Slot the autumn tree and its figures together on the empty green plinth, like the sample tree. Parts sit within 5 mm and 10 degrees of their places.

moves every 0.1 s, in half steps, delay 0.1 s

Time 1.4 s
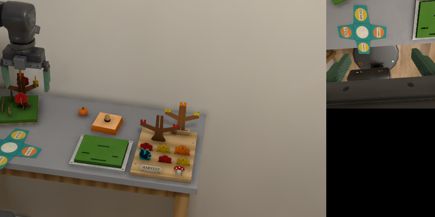C534 R414721585500600500599500490110e382629505

hold
B500496500
B499486500
R503500499 B499471500
B498457500
B498447500
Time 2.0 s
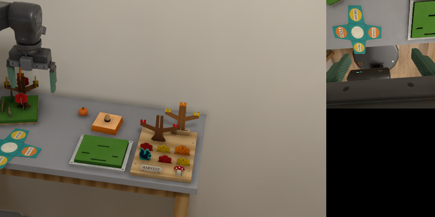C534 R424721584500600500599500490110e393629504

B497441500
B497439500
B498441500
B498446500
B498454500
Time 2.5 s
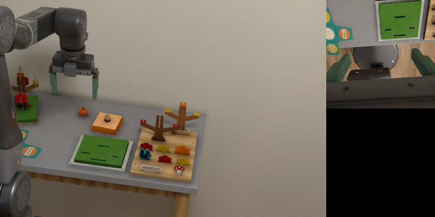C534 R456721579500600500599500490110e424629499

B498465500
B499479500
hold
hold
hold
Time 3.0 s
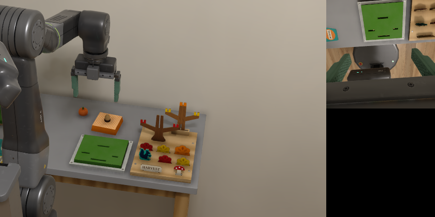C534 R465721578500600500599500490110e434629497

hold
hold
hold
hold
R517512493500484500460
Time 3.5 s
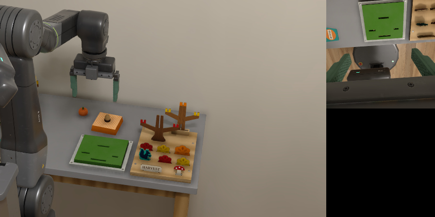C534 R465721578500600500599500490110e434629497

R537528485500466500460
R560544479500446500460
R576554474500432500500
R585560470501424498460
R585562470501422498460
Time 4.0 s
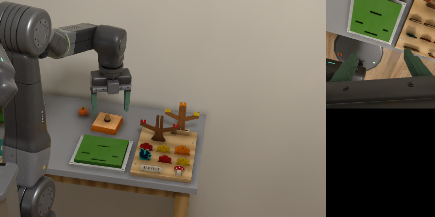C534 R482733572499600500592500540070e438630504

R585562470501420498460
R585564470501420498460
R583568470499420497473
R577574472499420497500
R563578478501424498500
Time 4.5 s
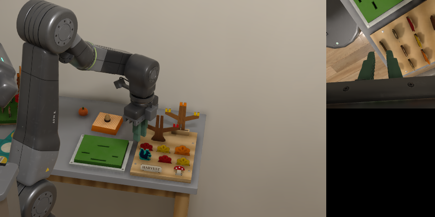C534 R504751564500600500542500591020e451634516

R545578483501434498500
R522564491499460497500
R506546496
R498522499
R498506499
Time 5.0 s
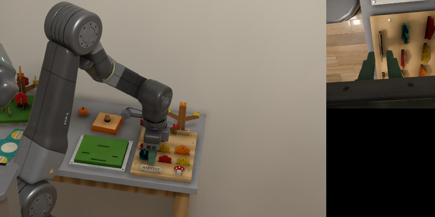C534 R510766562500600500512500599020e460639525

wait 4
R496498498
hold
R496498498
hold
hold
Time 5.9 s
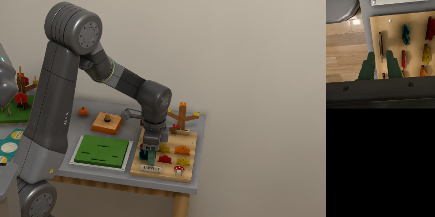C534 R510766562501600500512500599020e460639525

R497522501
R496544503
R497546501
R500532500502500501500
R498516499
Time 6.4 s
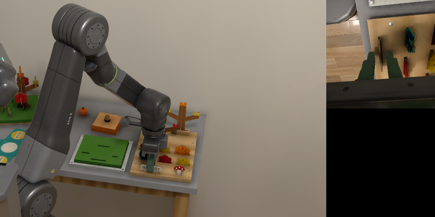C534 R510774563500600500512500599020e463641529

R498506499500500500500
hold
R498498499500500500480
hold
hold
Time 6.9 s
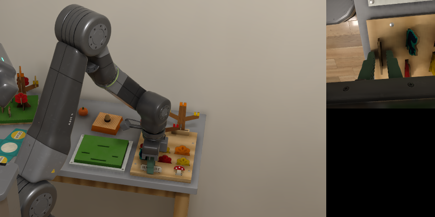C534 R510775563500600500512500599008e465642531

hold
hold
hold
R498484499
R498470499
R498456499
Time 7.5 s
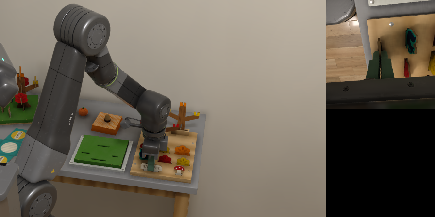C534 R510772563500600500512500599002e463641529

R494448499
R473440504
R446442508
R423456514
R410474517
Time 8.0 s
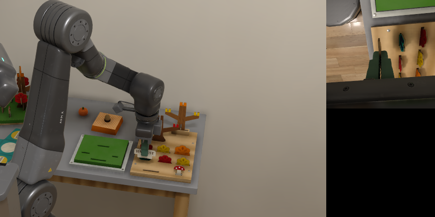C534 R502760564500600500512500599002e455636521

R403488518
R403498518
R405510519
R410520517
R426534514
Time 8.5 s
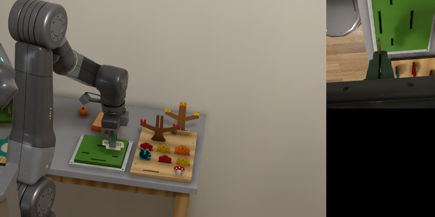C534 R475759569501600500512500599002e441633517

R445546510
R472544506
R491534500
R498518499
hold
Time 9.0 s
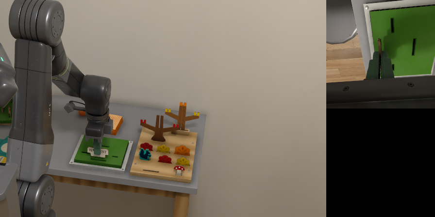C534 R468769571500600500512500599002e440635524

hold
hold
R501506498
R503514499
R503516499
R501514498
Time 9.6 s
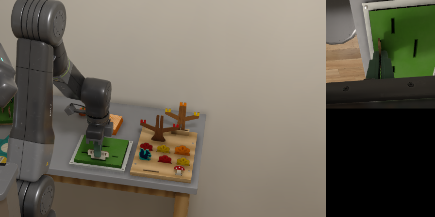C534 R468771571500600500512500599002e441636526

R499518497
R498520499
R499518497
hold
hold
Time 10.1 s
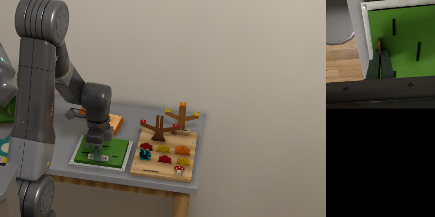C534 R468775571500600500512500599002e442637530

R500502500500500500518
hold
hold
hold
hold
hold
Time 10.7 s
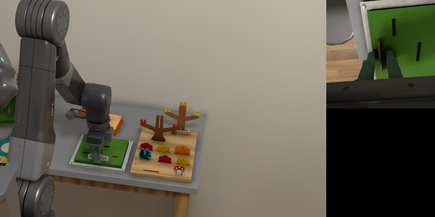C534 R468775571500600500512500599020e442637530

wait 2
R499474497
R503448499
R528432503
R555432506
R580446510
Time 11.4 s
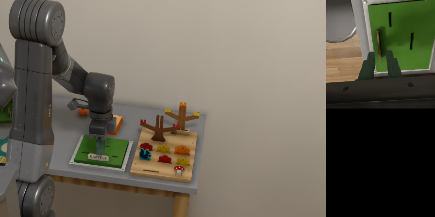C534 R472764571500600500512500599020e441634522

R596466511
R604486513
R601500514
R588524512
R570544509
